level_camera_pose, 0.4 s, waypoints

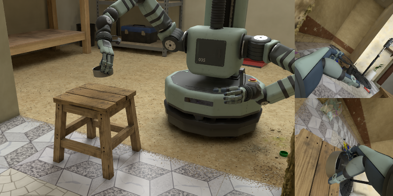R -172 309 1156, -26 95 -17, 46 -3 -89, 76, tips 13 -8 104, 18 80 106, 3 81 105, -11 79 102. L 272 353 1008, -99 -3 -16, -16 14 98, 81, tips 13 10 103, 18 -89 104, 3 -89 105, -11 -90 102. Camera 699, 0 35 94, 100 -1 0
R457577539474595483546497411076t500500500i500500500m500500500r500500500 L568588502401497484484514598081t500500500i500500500m500500500r500500500

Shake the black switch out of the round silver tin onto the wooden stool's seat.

R456578537491599493523495403062t499519503i499488501m500491500r501496500
